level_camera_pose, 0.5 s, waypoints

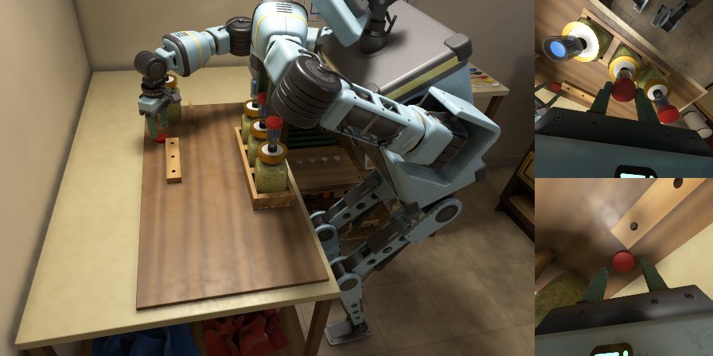R -305 680 1035, 0 100 -1, -31 -1 -95, 57. L 21 477 906, -5 100 -3, 54 0 -84, 41. Base. Camera 735, 3 64 77, 100 -5 0
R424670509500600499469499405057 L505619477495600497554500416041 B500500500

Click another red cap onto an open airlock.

L505619476494600497554500416026
